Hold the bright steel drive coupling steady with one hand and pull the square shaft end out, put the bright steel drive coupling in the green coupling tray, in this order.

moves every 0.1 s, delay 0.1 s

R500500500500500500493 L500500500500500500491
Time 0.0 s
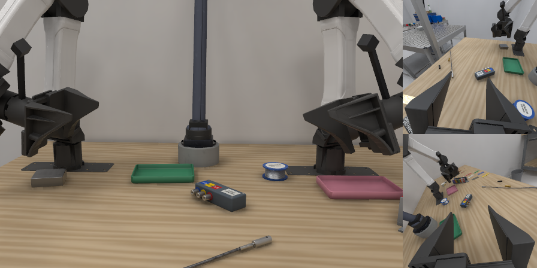C512 R446527426592526469466509406075 L546526412409528468475525593075

R507503496501491503500 L496505496504505497500
R517507489503477508486 L490512489509512492484
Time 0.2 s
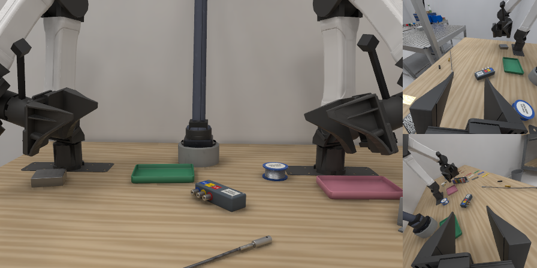C512 R447527426592526470467509406068 L545526412409528469475524594066

R528513478504465515500 L483519479515518484500
R538521468503460523487 L476526471518520476485
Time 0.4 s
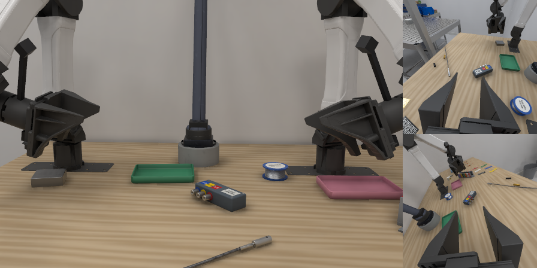C512 R451529423594532488484510402054 L543529409409536480486518597051

R545526462499463528500 L474530467517516470500
R548527461495471531486 L473533467515511468490
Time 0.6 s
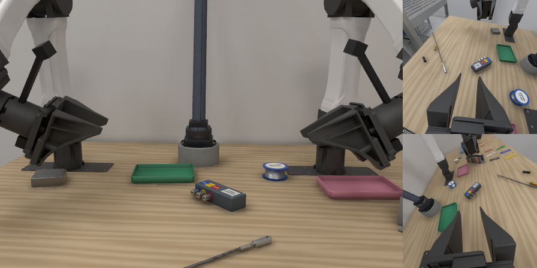C512 R459533415587548514510511401041 L538535403416554498502507600036

R547525462492482529500 L474533467510505468500
R548524462489490527496 L473534466505500467500
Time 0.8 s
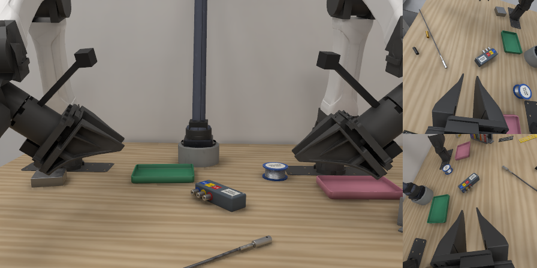C512 R469539407572566524524509403027 L533541396430571508508496600026

R548526461486497524500 L474532466500494469500
R549528461484502521500 L474531467497490472500
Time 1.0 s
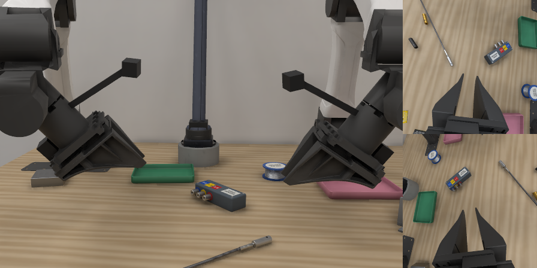C512 R478544398557579521527506404023 L527548389448585509505493600026

R548527464484506516500 L478527473495490478500
R545525468484508512500 L483520481495493485500
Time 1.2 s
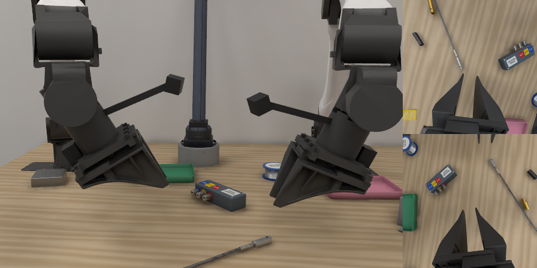C512 R488549390546588509524498403023 L522554383464593503496495600026

R536521478487508508500 L489512489497495492500
R526517488491506505500 L494506493498497496500
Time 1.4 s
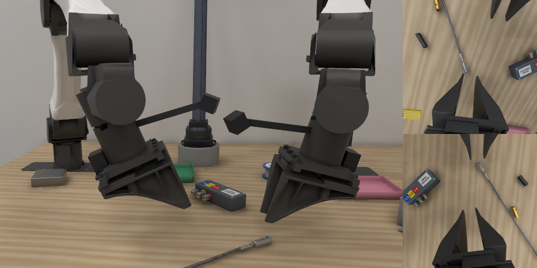C512 R496554384540592497518489402023 L520557380472596499492499600026

R516511495494504502500 L497503496
R508508499497502501500
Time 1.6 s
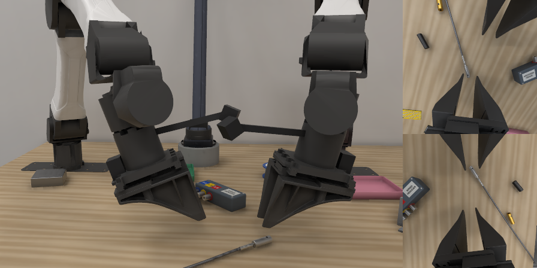C512 R501556382537592490515484402023 L519558379474597498490500600026

R503506501
hold
